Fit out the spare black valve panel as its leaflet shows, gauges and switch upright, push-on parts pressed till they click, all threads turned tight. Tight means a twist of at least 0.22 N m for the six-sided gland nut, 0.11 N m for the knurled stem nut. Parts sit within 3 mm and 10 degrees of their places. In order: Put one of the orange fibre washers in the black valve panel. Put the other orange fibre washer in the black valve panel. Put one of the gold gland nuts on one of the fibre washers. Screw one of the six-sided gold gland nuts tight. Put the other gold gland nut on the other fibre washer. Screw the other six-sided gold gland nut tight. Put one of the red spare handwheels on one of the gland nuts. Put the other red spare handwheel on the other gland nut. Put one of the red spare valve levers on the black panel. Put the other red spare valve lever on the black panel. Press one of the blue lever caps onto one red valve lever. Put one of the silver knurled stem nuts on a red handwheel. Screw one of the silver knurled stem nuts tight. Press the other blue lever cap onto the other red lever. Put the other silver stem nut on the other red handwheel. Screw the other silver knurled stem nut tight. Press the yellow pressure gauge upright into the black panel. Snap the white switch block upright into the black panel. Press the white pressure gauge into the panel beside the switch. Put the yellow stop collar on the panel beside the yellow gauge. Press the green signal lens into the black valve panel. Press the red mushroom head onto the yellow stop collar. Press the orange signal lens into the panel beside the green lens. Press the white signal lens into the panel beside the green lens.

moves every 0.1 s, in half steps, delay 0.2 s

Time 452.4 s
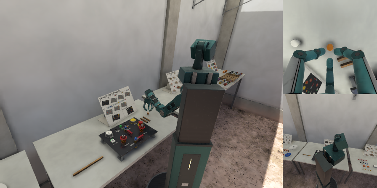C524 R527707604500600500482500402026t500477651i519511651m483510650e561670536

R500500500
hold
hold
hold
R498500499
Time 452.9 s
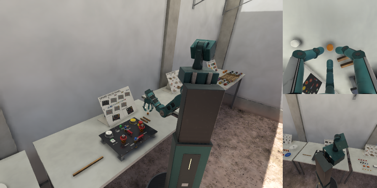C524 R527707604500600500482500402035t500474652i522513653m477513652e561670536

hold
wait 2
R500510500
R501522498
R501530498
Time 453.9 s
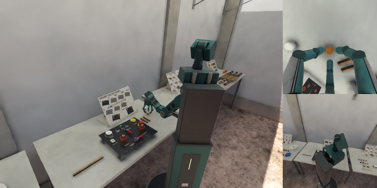C524 R527714604500600500482500402036t500474652i522513653m477513652e562671535

R500510500
Rt500505500i495497499m504498500
R501502498t500505500i495497499m504498500
R500502500t500504500i495497500m504498500
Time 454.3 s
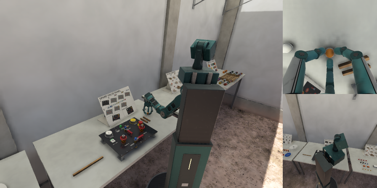C524 R527717603500600500482500402025t500479652i517510653m481511652e562672534

Ri499499500m504498500
R500502500t500501500m501500500
Rt500510496i487493493m512493494
Rt500519490i476486484m522487485
Rt500521488i474485482m525486483
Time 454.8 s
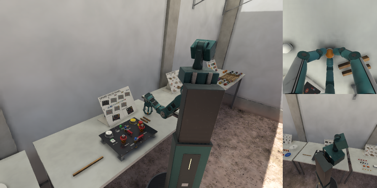C524 R527717603500600500482500402020t500482653i515509653m484509653e562672534

R500496500t500518490i478487485m522488486
R497474495500498500500t500517491
R487452487500494500500
R468444463500484500500
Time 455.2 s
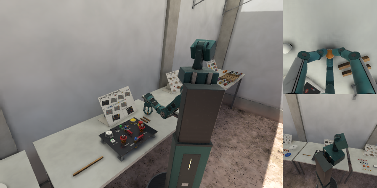C524 R527717603500600500482500402017t500483652i514508652m485509652e562672534

R450450438500474500500
R439460423498468499500t500518490i476486484m523487485
R436466421498466499500t500521488i474485481m526485482
R436470421498466499500t500523486i471483478m528484479
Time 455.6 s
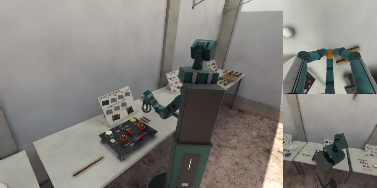C524 R519706594500600501496501400017t500483652i514508652m485509652e559673529

R438472422499464502500t500524486i470482477m530483478
R436472421499464502500
R437472419497464500500
R436470421498464499500t500519490i476486484m524487485
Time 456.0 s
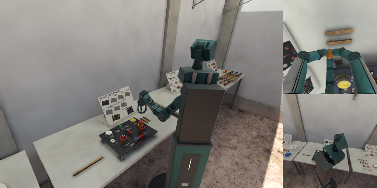C524 R507700579500600501519501402016t500484652i513508651m485509651e555674524

R436472421500464500500t500517491i478487486m521488487
R436472421499464502500
R436472421499464502500
R436476421499464502500
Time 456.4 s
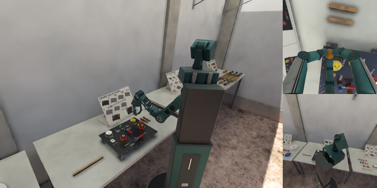C524 R492693559500600501547500412016t500484652i514508652m485509651e548672517

R435488419498466499500
R438510425498468499500
R447532432499472502500
R466548456499482502500t500518490i477486484m523487485
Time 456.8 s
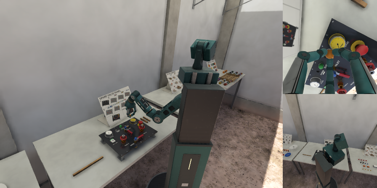C524 R480689544500600500566500425017t500484652i514508652m485509651e542670512

R485550480499492502500t500521488i474485481m526485482
R497534495t500523486i471483478m529484479
Rt500518491i477487485m523487486
Rt500517491i478487486m522488487
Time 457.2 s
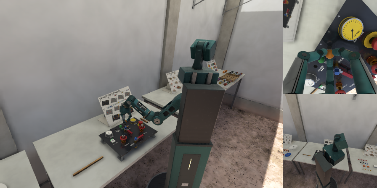C524 R472699534501600500576499435016t500484652i514508652m485509651e542671508

hold
Rm522488486
hold
R502502501
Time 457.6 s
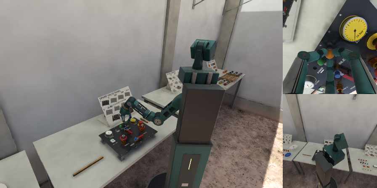C524 R472699534500600500576500435017t500484652i514508652m485509652e543671508

R500506503
R500510503
R499512502
R500512500
R500512500
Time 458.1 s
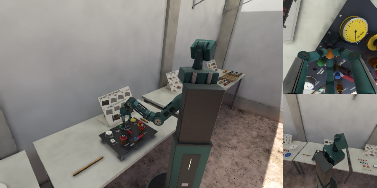C524 R472701534500600500576500435017t500484652i514508652m485509652e543671508

R500512500
R500512500
R500510500
R500512500t500518491i477487485m524487485
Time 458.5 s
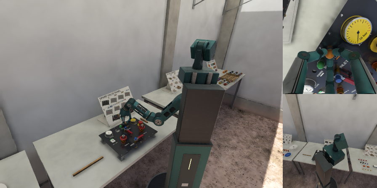C524 R472703534500600500576500435017t500484652i514508652m485509652e544672508

R500518500t500521488i474485481m526486482
R500522500t500523486i471483478m529484479
R500526500t500524486i470483478m530483478
R500528500m530484478
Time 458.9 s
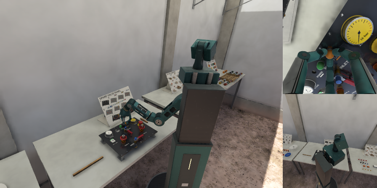C524 R472704534499600500576501435016t500484652i514508651m485509651e544672507

R496502502500500500500
R497502500500500497500
hold
hold
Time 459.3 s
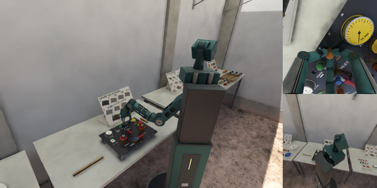C524 R472704534499600500576501435016t500484651i513508651m485509651e544672507

hold
hold
R500498500
R500494500
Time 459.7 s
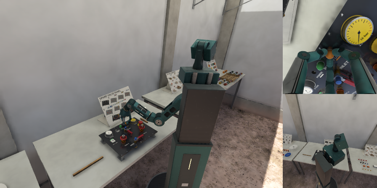C524 R472704534500600500576500435016t500484651i513508651m485509651e544672507

R500494500t500522487i473484480m527484481
Rt500519489i475486483m524486484
R500494500t500521489i474485482m526485483
Rt500523486i471483478m528484479
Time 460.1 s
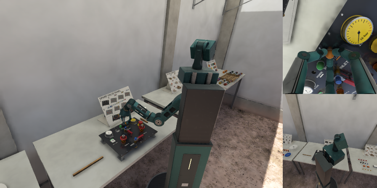C524 R472704534500600500576500435016t500484651i513508651m485509651e544672507

R501500498t500524486i470483477m530483478
hold
hold
hold
